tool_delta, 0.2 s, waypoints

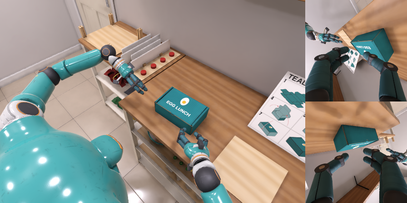R 128 658 379, -4 43 90, -97 -24 7, 35, tips 0 -27 146, 12 25 146, -12 25 146. L -66 613 598, 68 54 -50, 9 62 78, 34, tips 0 26 145, 12 -25 146, -12 -25 146. Base. Camera 1646, -3 76 65, 100 4 0

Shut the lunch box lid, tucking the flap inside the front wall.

done
